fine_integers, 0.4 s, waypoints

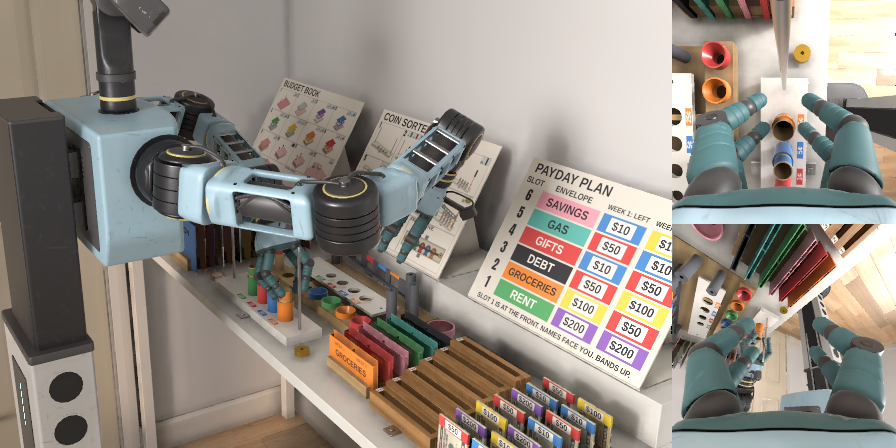R 438 -293 251, -27 32 -91, -77 -64 0, 60, tips 19 -38 131, 19 38 131, -19 38 131, -19 -38 131. L 350 -49 91, 1 -47 -88, -100 -1 -1, 35, tips 19 26 132, 19 -25 131, -19 -24 131, -19 24 131. Base. Camera -395 -1441 788, 49 80 -34, 85 -52 0
43756,-29331,25119,-26285,12278,5864,5973,1865,-3821,13139,1857,3772,13104,-1857,3754,13080,-1857,-3761,13091,34997,-4854,9143,19574,-19532,4972,3495,1852,2580,13152,1857,-2535,13108,-1857,-2418,13095,-1857,2444,13095,0,0,0

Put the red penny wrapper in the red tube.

43760,-29349,25114,-26292,12284,5862,6007,1865,-3874,13110,1857,3774,13098,-1857,3759,13066,-1857,-3842,13074,36687,-1393,12612,22094,-17218,5552,2637,1853,2082,13031,1857,-1903,12996,-1857,-1827,12982,-1857,1853,12981,-5,12,2
